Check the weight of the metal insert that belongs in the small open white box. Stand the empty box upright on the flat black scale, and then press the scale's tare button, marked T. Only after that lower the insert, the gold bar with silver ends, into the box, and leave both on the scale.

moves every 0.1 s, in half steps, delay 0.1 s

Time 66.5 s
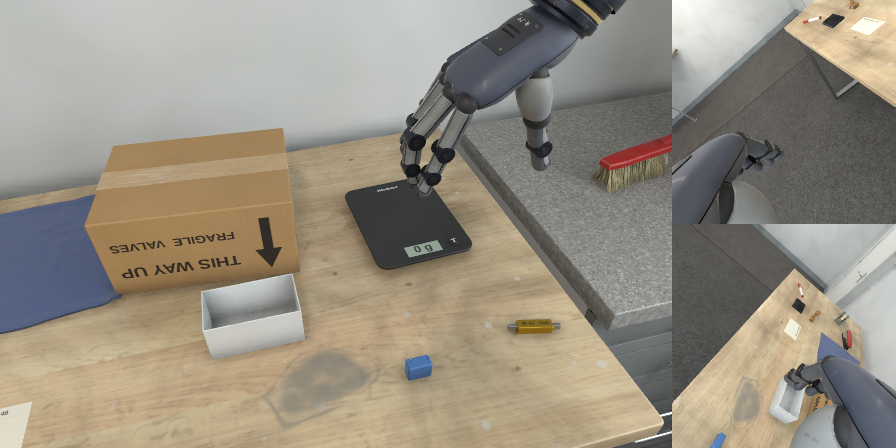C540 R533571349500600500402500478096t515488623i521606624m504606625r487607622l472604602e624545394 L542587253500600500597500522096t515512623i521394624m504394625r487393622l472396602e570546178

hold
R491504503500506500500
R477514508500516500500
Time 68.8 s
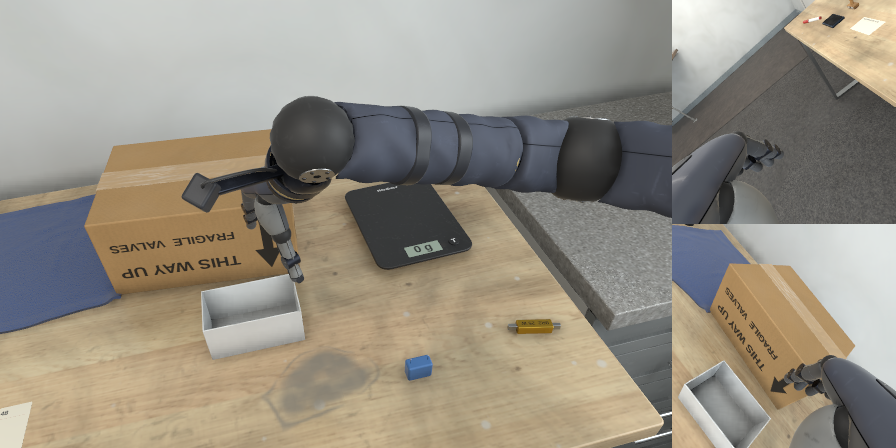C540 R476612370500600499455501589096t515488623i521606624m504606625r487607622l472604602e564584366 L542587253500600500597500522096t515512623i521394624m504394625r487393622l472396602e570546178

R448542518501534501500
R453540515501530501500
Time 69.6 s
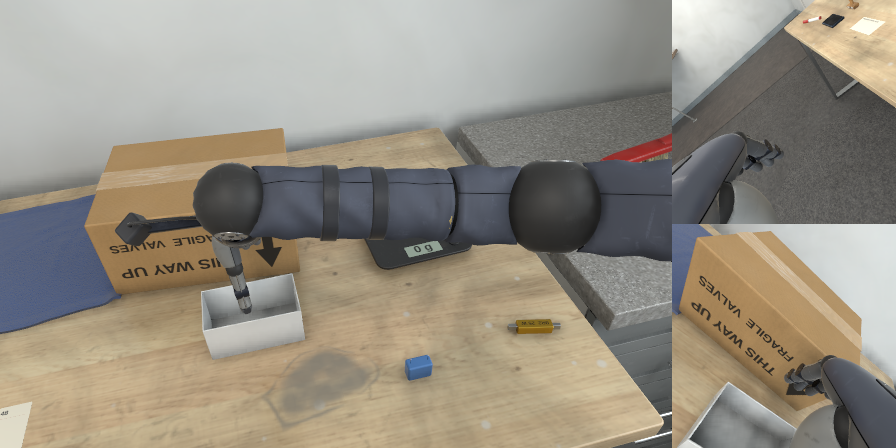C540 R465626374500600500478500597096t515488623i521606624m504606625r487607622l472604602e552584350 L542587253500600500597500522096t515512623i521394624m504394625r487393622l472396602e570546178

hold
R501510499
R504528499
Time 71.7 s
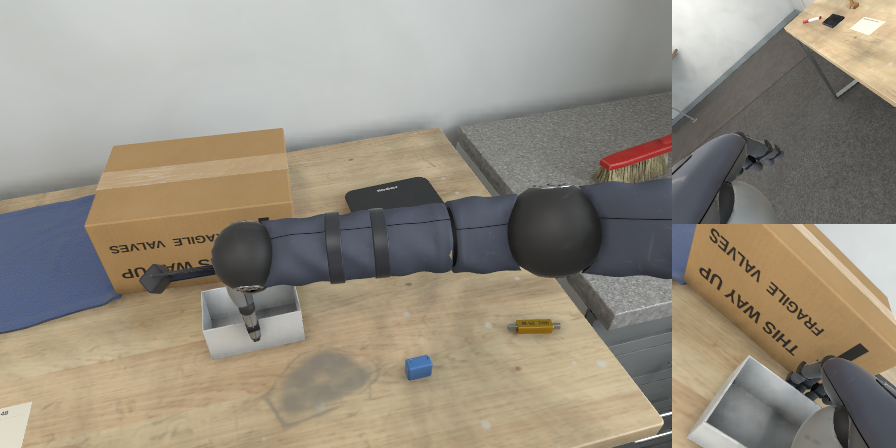C540 R466644373500600500478500598076t515502624i521592626m504595625r488595622l472597606e553590348 L542587253500600500597500522096t515512623i521394624m504394625r487393622l472396602e570546178

Rt500506500i500496500m500495500r500495500l501494503
Rt499500500i500501500m500495500r500495500l500485504
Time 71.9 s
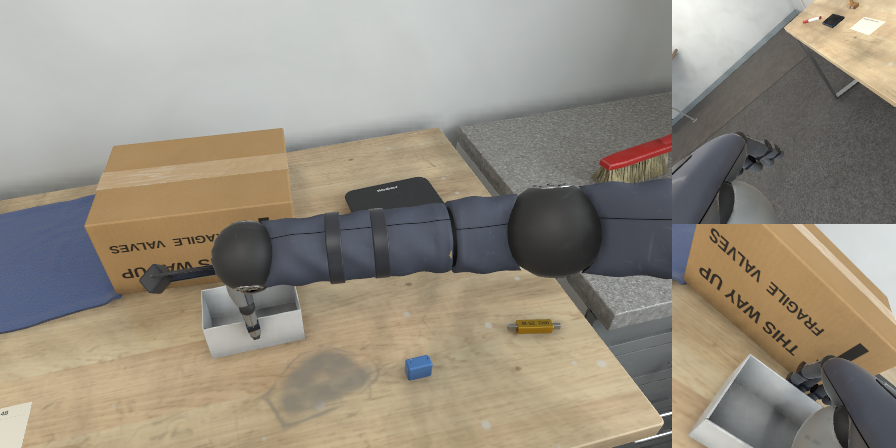C540 R466644373500600500478500598072t515504624i521591625m504592625r488591622l472596606e553590348 L542587253500600500597500522096t515512623i521394624m504394625r487393622l472396602e570546178

Rm500495500r500495500l500497501
Rt500506500i500498500m499500500r500499500l500499500
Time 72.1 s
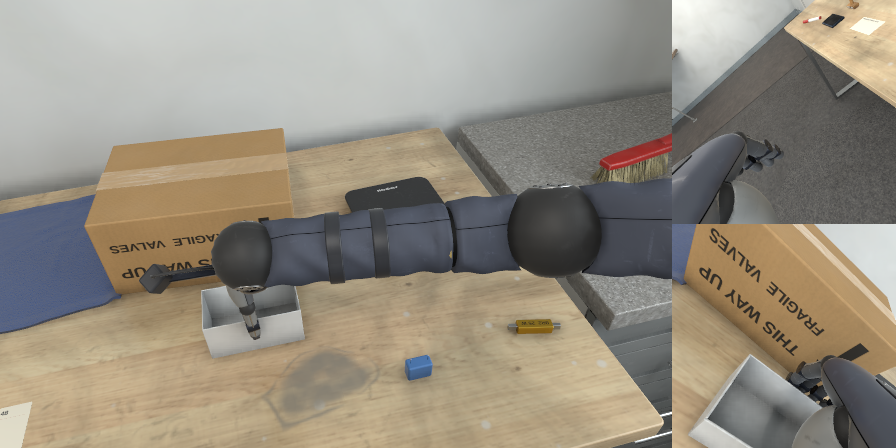C540 R466644373500600500478500598074t515502624i521591625m504589625r488589622l472588609e553590348 L542587253500600500597500522096t515512623i521394624m504394625r487393622l472396602e570546178

Rt500512500i500494500m500501500r500499500l501499500
Rt501517500i500492500m500498500r500498500
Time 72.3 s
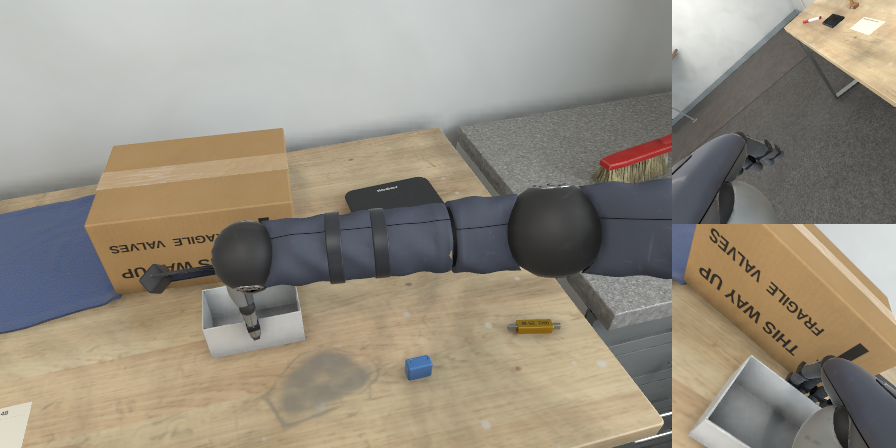C540 R466644373500600500478500598071t515504624i521590625m504591625r488590622l473589609e553590348 L542587253500600500597500522096t515512623i521394624m504394625r487393622l472396602e570546178

R501484499t500515500m501495499
R501458499i500492501m500494500r500497500l500498501
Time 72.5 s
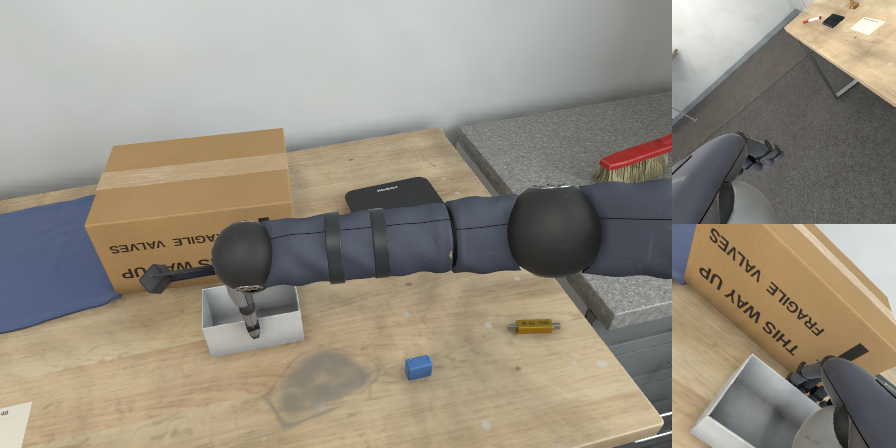C540 R466643373500600500479500598070t516505624i521590625m504590625r487589622l473588609e553589348 L542587253500600500597500522096t515512623i521394624m504394625r487393622l472396602e570546178

R508436503m500495500r500497500
R524426510t499515500i500492500m500496500
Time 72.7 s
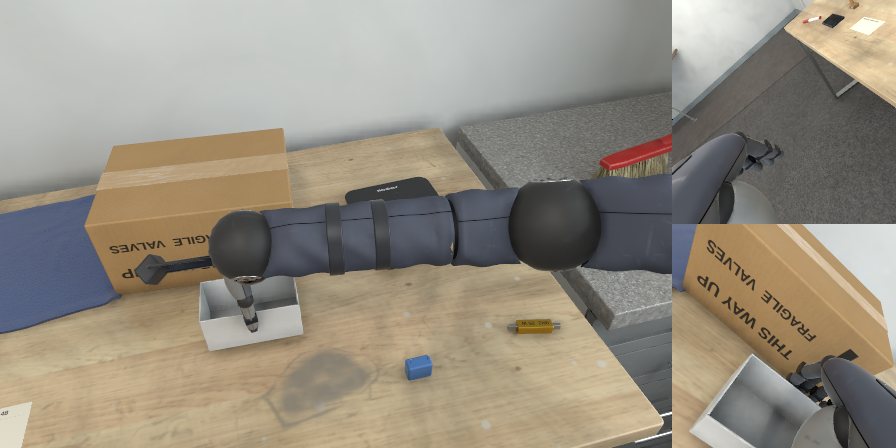C540 R466638373500600500478500598069t516505624i521589626m504589625r487589622l473588609e553589349 L542587253500600500597500522096t515512623i521394624m504394625r487393622l472396602e570546178

R548438523500498500500l500499500
R573464535
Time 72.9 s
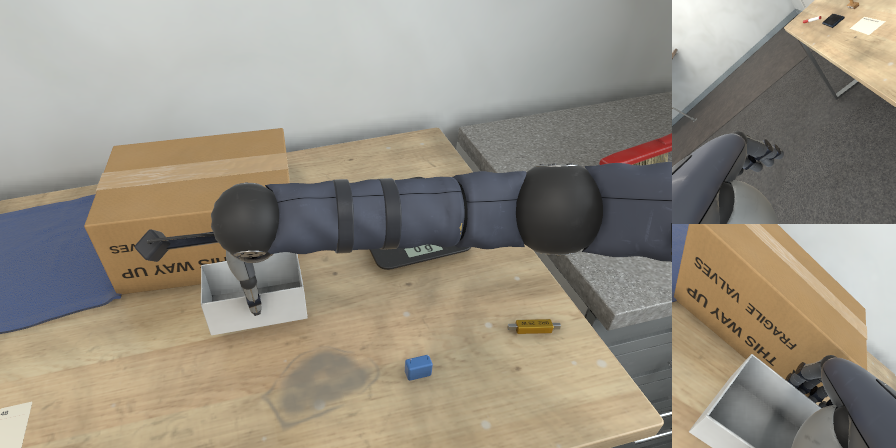C540 R471629375499600500478499598069t516505624i521589625m504589625r487588622l472588609e558588358 L542587253500600500597500522096t515512623i521394624m504394625r487393622l472396602e570546178

R589482542
R596488543
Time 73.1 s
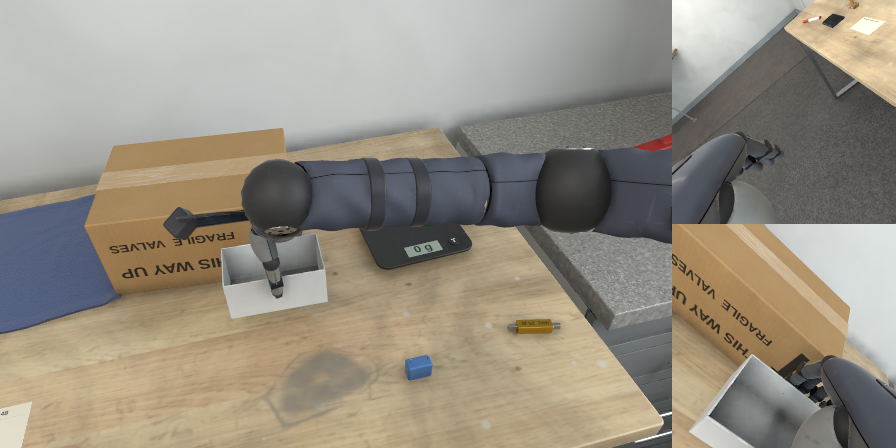C540 R480627380499600501478499597069t516505624i521589625m504589625r487588622l472588609e567589367 L542587253500600500597500522096t515512623i521394624m504394625r487393622l472396602e570546178

R594490545499498499500e586476584
R592490545
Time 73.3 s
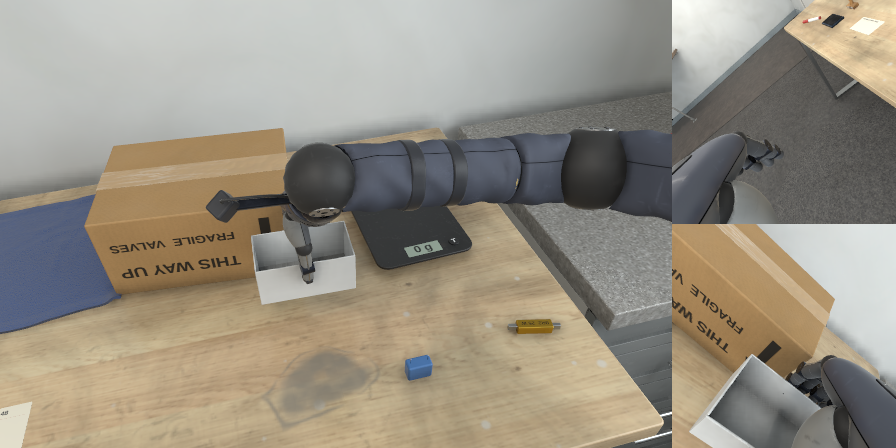C540 R491626385499600501477499597069t516505624i521589625m504589625r487588622l472588609e576587376 L542587254500600500597500522096t515512623i521394624m504394625r487393622l472396602e570546178

R590492552
R584494560
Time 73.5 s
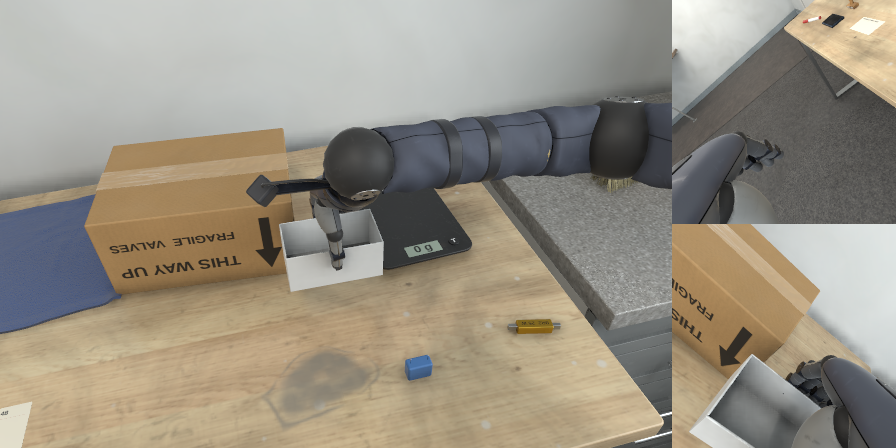C540 R500625390499600501477499597069t516505624i521589625m504589625r487588622l472588609e586581384 L542587253500600500597500522096t515512623i521394624m504394625r487393622l472396602e570546178

R576496569499498499500t498515499
R566498576
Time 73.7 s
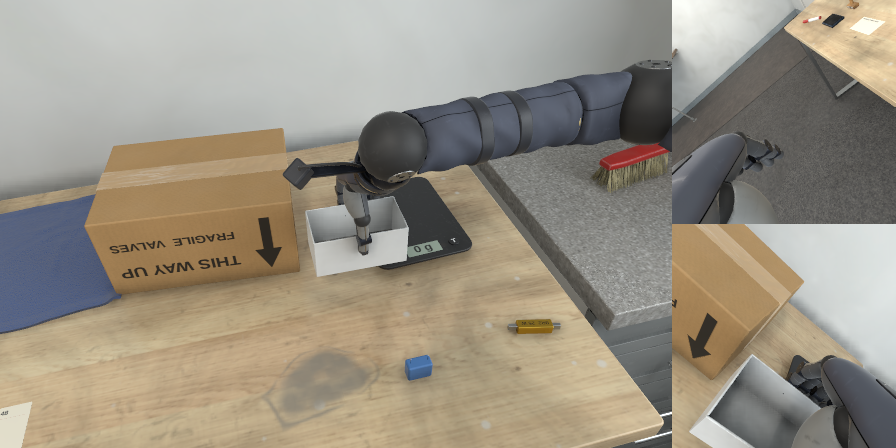C540 R509625397499600500476499597069t516505624i521589625m504589625r487588622l472588609e594572390 L542587253500600500597500522096t515512623i521394624m504394625r487393622l472396602e570546178

R557500581
R549502587
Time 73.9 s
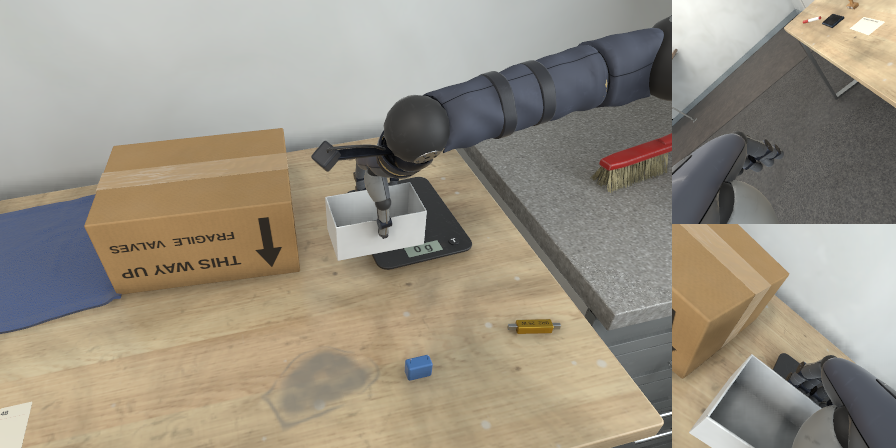C540 R513625404499600500475500597069t515505624i521589625m504589625r487588622l472588609e598566392 L542587254500600500597500522096t515512623i521394624m504394625r487393622l472396602e570546178

R543504592500498500500
R537506595
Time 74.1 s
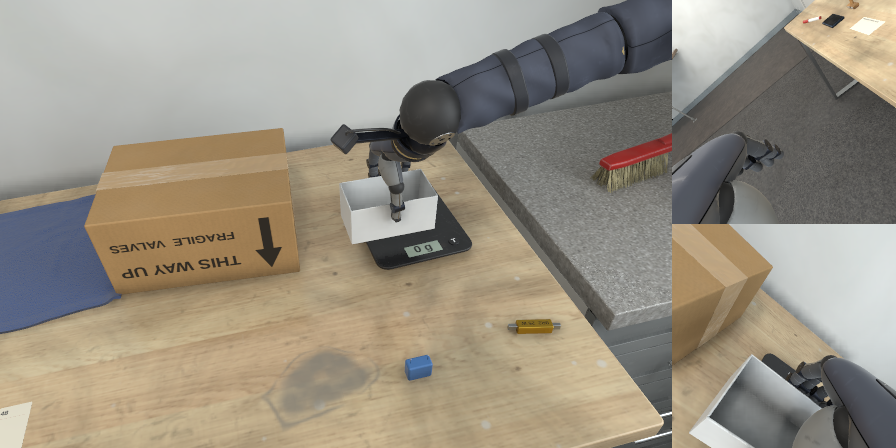C540 R519625415500600500475500597069t515505624i521589625m504589625r487588622l472588609e603551393 L542587253500600500597500522096t515512623i521394624m504394625r487393622l472396602e570546178

R535506589
R532506581
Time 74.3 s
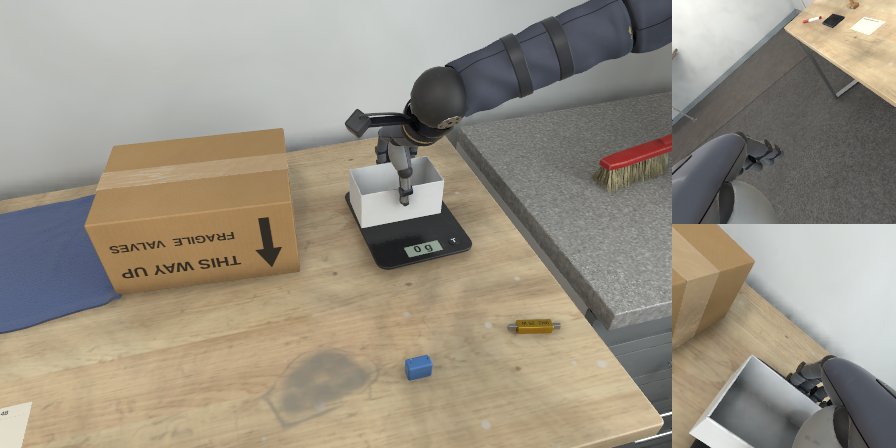C540 R523626425500600500474500597069t515505624i521589625m504589625r487588622l472588609e604547392 L542587253500600500597500522096t515512623i521394624m504394625r487393622l472396602e570546178

R524516558501498499500
R513530527
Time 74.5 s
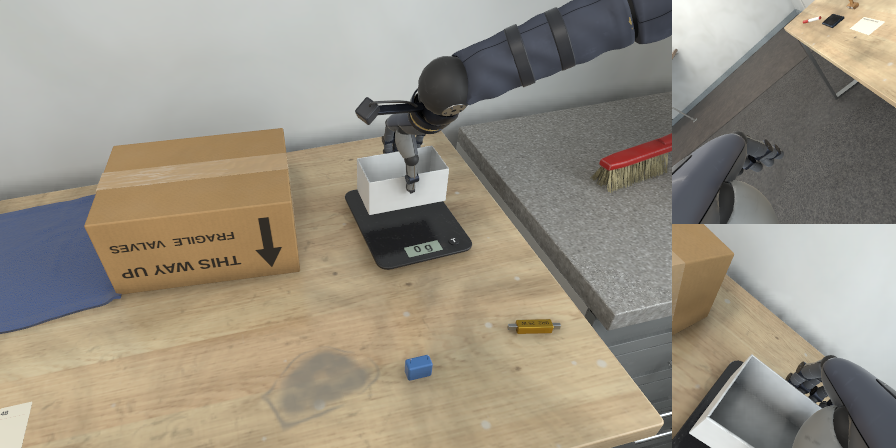C540 R526628432500600500474500597069t515505624i521589625m504589625r487588622l472588609e605546392 L542587254500600500597500522096t515512623i521394624m504394625r487393622l472396602e570546178

R504530507
R501516501
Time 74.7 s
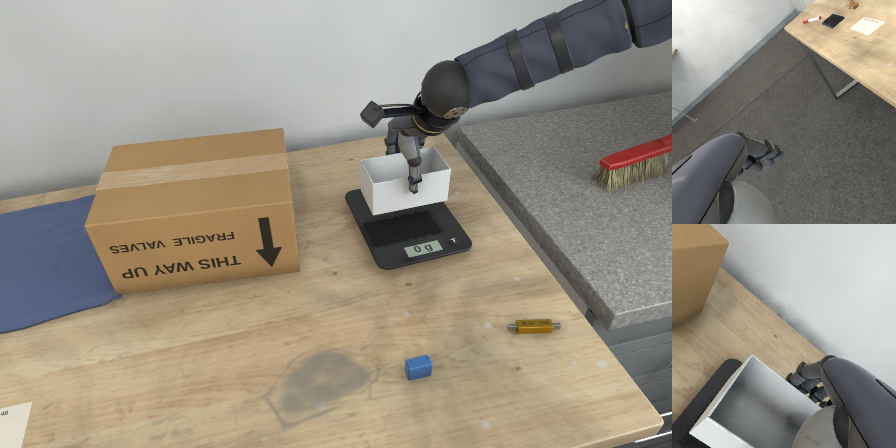C540 R526631433500600500473500596069t515505624i521589625m504589625r487588622l472588609e604548392 L542587253500600500597500522096t515512623i521394624m504394625r487393622l472396602e570546178

hold
hold
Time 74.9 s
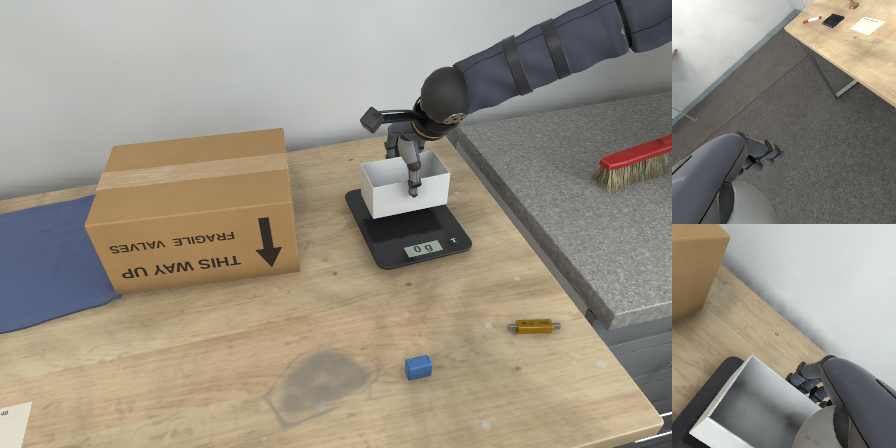C540 R526632434500600500474500596069t515505624i521589625m504589625r487588622l472588609e604548392 L542587253500600500597500522096t515512623i521394624m504394625r487393622l472396602e570546178

hold
hold
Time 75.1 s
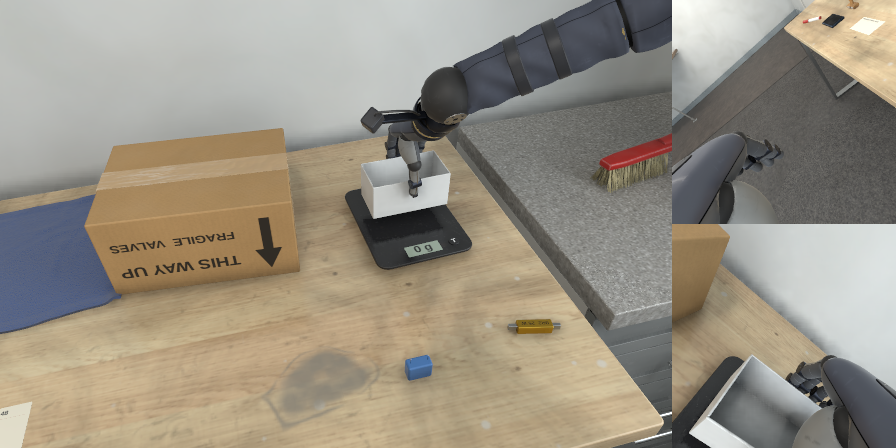C540 R527632433500600500474500596069t515505624i521589625m504589625r487588622l472588609e604548392 L542587253500600500597500522096t515512623i521394624m504394625r487393622l472396602e570546178

R500512500
R500524500
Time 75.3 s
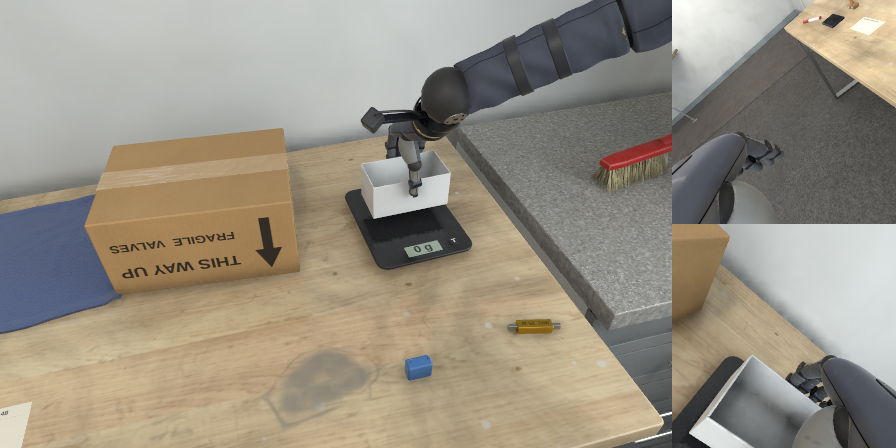C540 R527633434500600500474500596069t515505624i521589625m504589625r487588622l472588609e604549393 L542587253500600500597500522096t515512623i521394624m504394625r487393622l472396602e570546178

R500530500
R500526500
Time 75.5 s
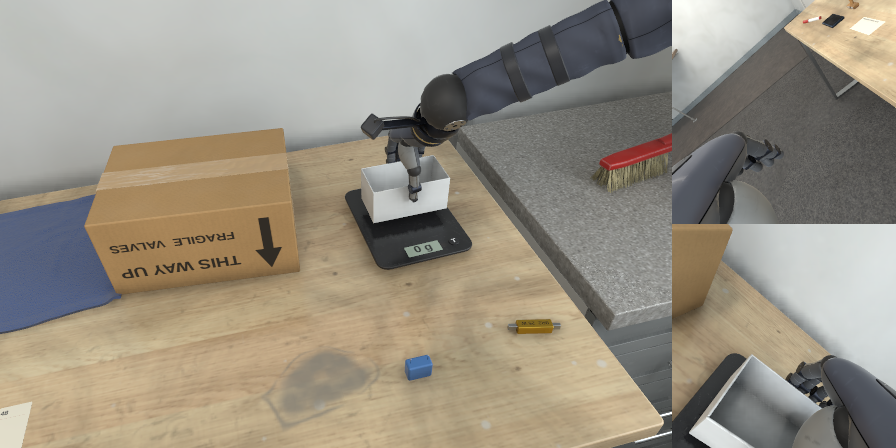C540 R527636434500600500473500596069t515505624i521589625m504589625r487588622l472588609e603551393 L542587253500600500597500522096t515512623i521394624m504394625r487393622l472396602e570546178

R501520499
R501514499
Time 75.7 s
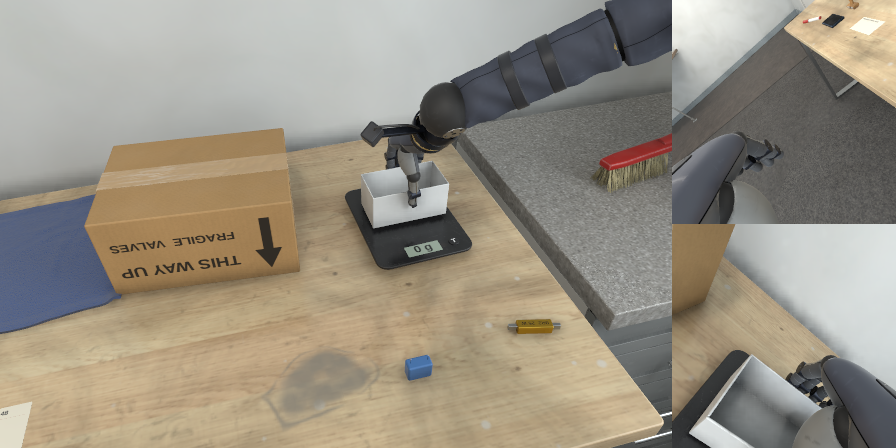C540 R527638434500600500474500596069t515505624i521589625m504589625r487588622l472588609e603552393 L542587253500600500597500522096t515512623i521394624m504394625r487393622l472396602e570546178

hold
R500502500
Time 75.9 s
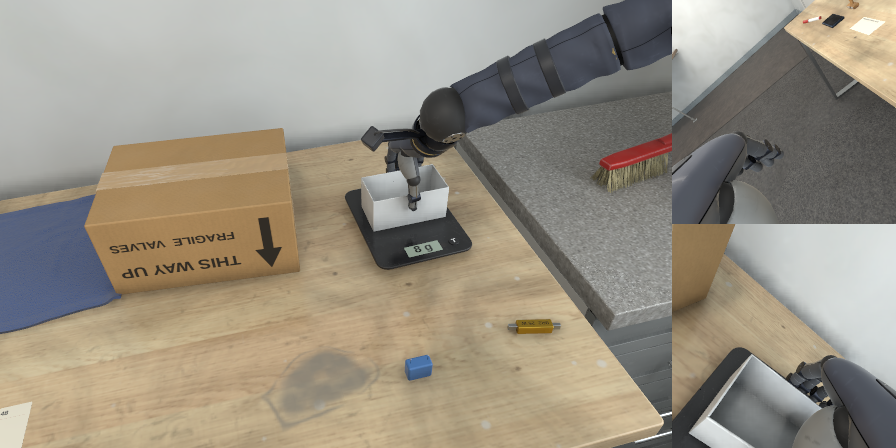C540 R527639434500600500474500596069t515505624i521589625m504589625r487588622l472588609e603553393 L542587253500600500597500522096t515512623i521394624m504394625r487393622l472396602e570546178

hold
hold
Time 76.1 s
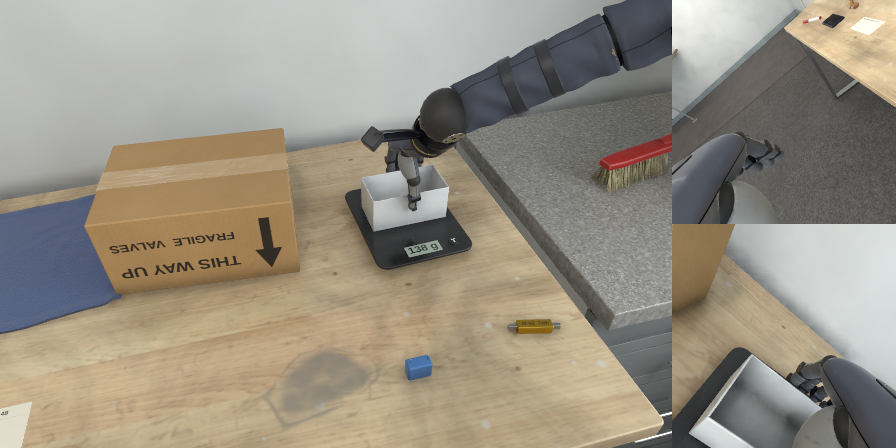C540 R527639434500600500474500596069t515505624i521589625m504589625r487588622l472588609e603553393 L542587253500600500597500522096t515512623i521394624m504394625r487393622l472396602e570546178

Rt499512500i500495500m501497500r501498500
Rt500504500i500498500m500499500r500499500l500499500
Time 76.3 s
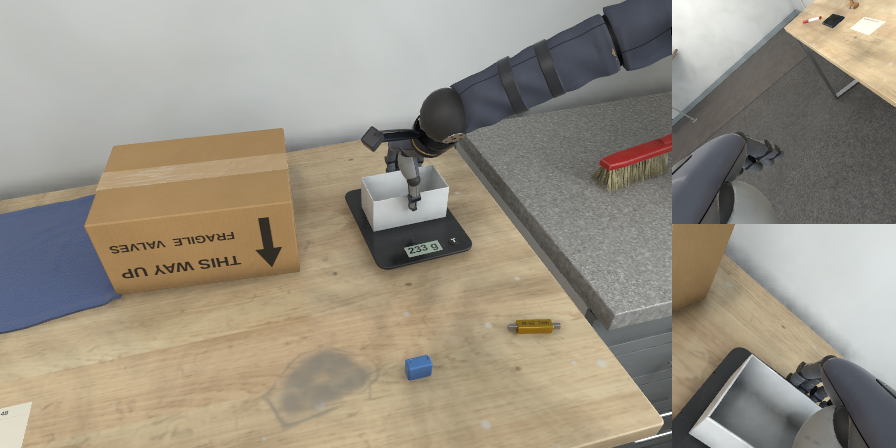C540 R527639434500600500474500596069t515504624i521589625m504589625r487588622l472588609e603553393 L542587253500600500597500522096t515512623i521394624m504394625r487393622l472396602e570546178

Rt500499500i500501500m500501500r500501500l500501500
Rt500498500i500502500m500502500r500502500
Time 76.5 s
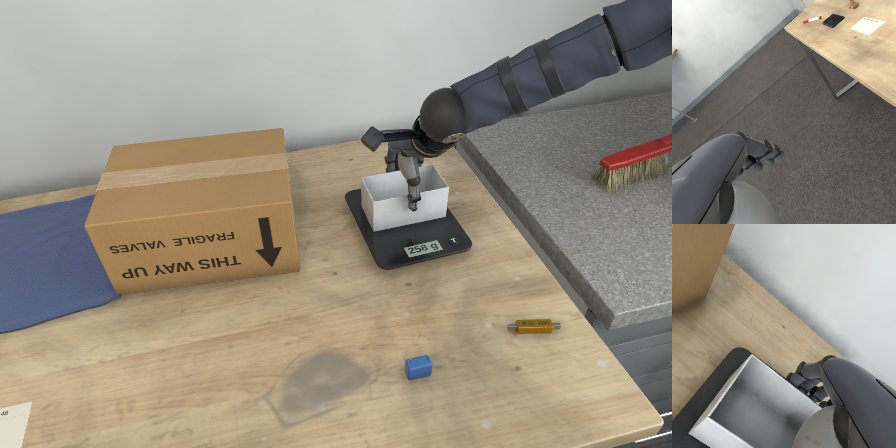C540 R527639434500600500474500596071t515503624i521590625m504589625r487589622l472588609e603553393 L542587253500600500597500522096t515512623i521394624m504394625r487393622l472396602e570546178

Rt500497500i500503500m500504500r500504500l500502500
Rt500497500i500504500m500505500r500505500l500504499
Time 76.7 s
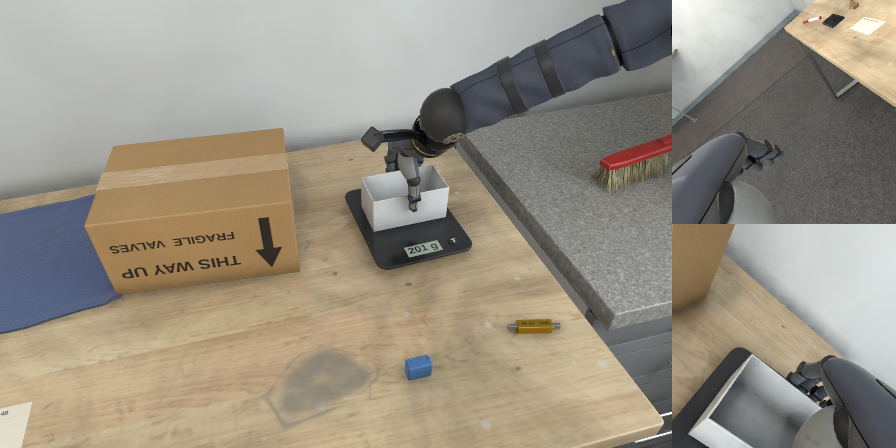C540 R527639434500600500474500596074t515502624i521591625m504591625r487590622l472589609e603553393 L542587253500600500597500522096t515512623i521394624m504394625r487393622l472396602e570546178

Rt500489500i500511500m500511500r500511500l500512495
Rt500487499i500513499m500513500r500511500
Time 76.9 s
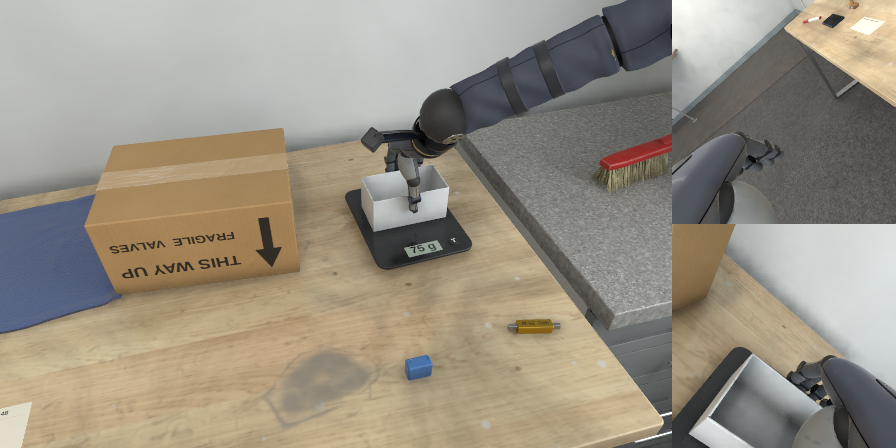C540 R527640434500600500473500596085t515497624i521597625m504596626r487596622l472595607e603553393 L542587253500600500597500522096t515512623i521394624m504394625r487393622l472396602e570546178

Rl500508496
Rr500506500l500505497
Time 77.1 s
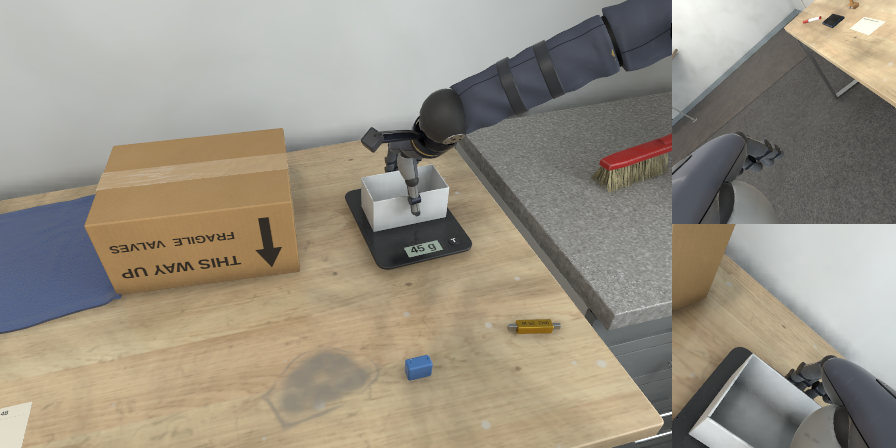C540 R527640433500600500474500596096t515488623i521605624m504605626r487603622l472602604e603553393 L542587253500600500597500522096t515512623i521394624m504394625r487393622l472396602e570546178

hold
hold
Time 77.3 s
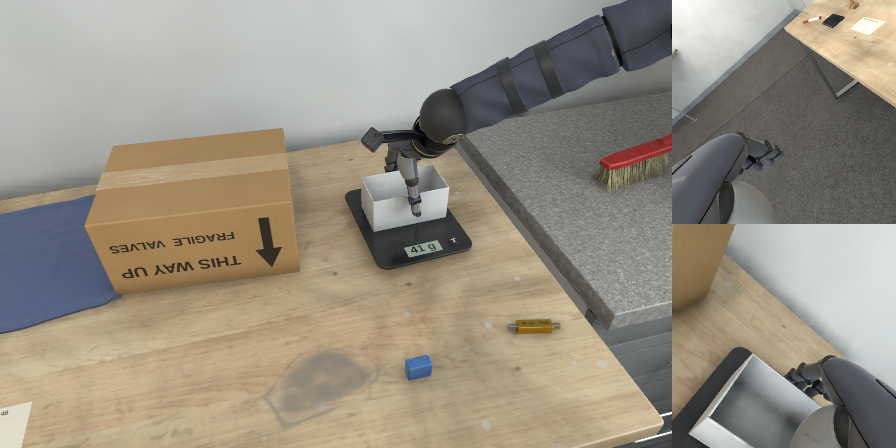C540 R527640433500600500474500596096t515488623i521606624m504606625r487606622l472603603e603553393 L542587253500600500597500522096t515512623i521394624m504394625r487393622l472396602e570546178

hold
Rl499502499
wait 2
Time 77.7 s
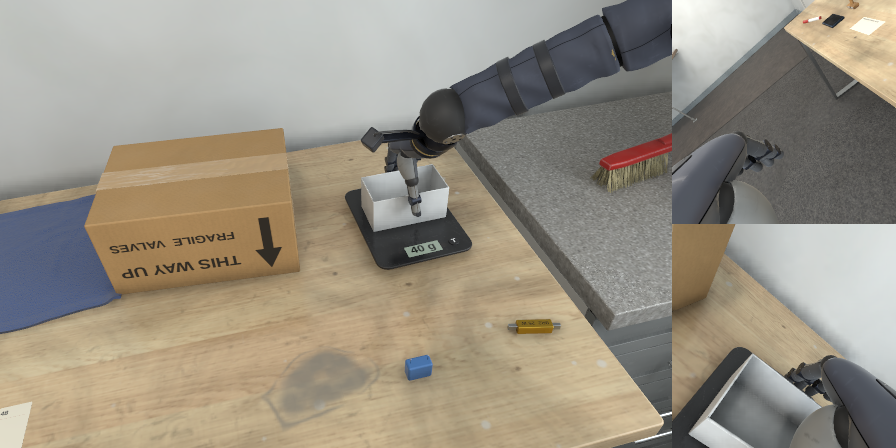C540 R527640434500600500474500596096t515487623i521606624m504606625r487607622l472603603e603553393 L542587253500600500597500522096t515512623i521394624m504394625r487393622l472396602e570546178

R500474500
R501446499
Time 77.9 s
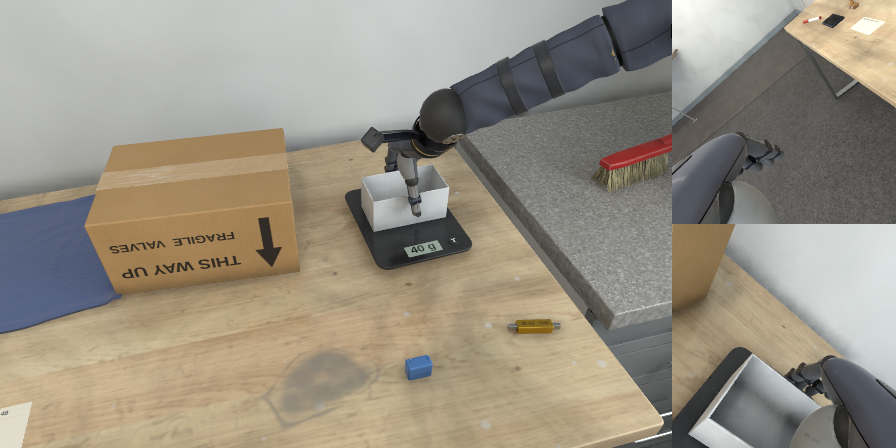C540 R527639433500600500474500596096t515487623i521606624m504606625r487607622l472605602e603552393 L542587253500600500597500522096t515512623i521394624m504394625r487393622l472396602e570546178

R504422496500498500500
R509418489497494500500
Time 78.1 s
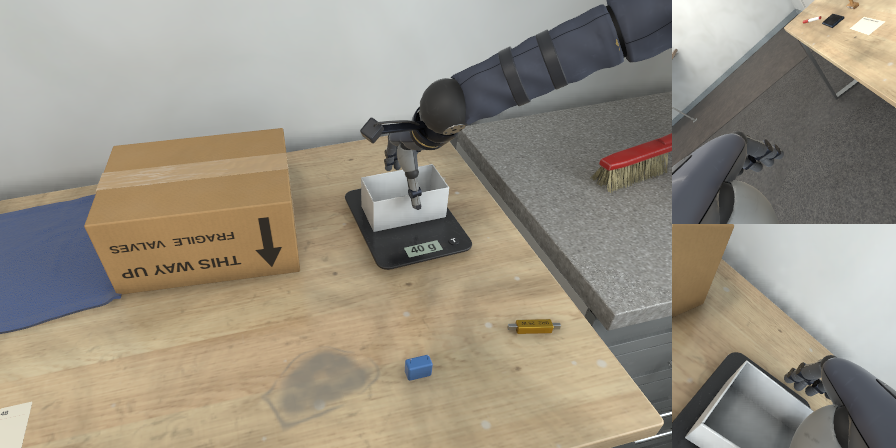C540 R527632434500600500473500596096t515487623i521606624m504606625r487607622l472605602e605546392 L542587254500600500597500522096t515512623i521394624m504394625r487393622l472396602e570546178

R524440476496482499500e537436492
R543472464494472497500
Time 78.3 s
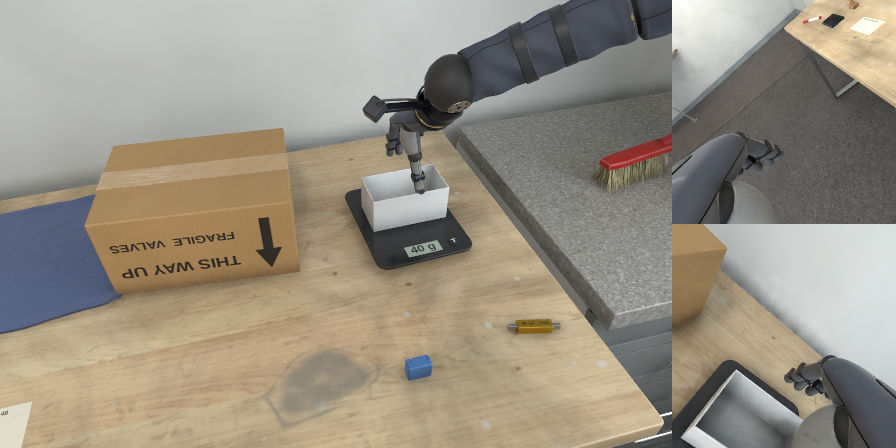C540 R527625433500600500472500596096t515487623i521606624m504606625r487607622l472605602e606543392 L542587253500600500597500522096t515512623i521394624m504394625r487393622l472396602e570546178

R553494457493468496500
R553504454490466496500
